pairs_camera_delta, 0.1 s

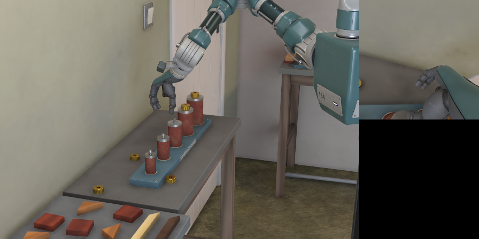R -51 -38 1923, 1 94 35, -71 -23 67, 50, tips 15 14 124, 24 79 126, 7 80 125, -10 40 64, -21 39 59. Base. Camera 752, 0 -94 -34

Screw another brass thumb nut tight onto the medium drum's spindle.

position x=-26 y=+22 z=-22 rotation rx=-0.5 ry=-9.0 rz=-3.0 grip=-1 thumb thumb_x=+0 thumb_y=+0 thumb_z=+0 index index_x=+0 index_y=+0 index_z=+0 middle middle_x=+0 middle_y=+0 middle_z=+0 ring ring_x=+0 ring_y=+0 ring_z=+1 little little_x=+0 little_y=+0 little_z=+1 | base forward=+0 left=+0 turn_left=+0.0
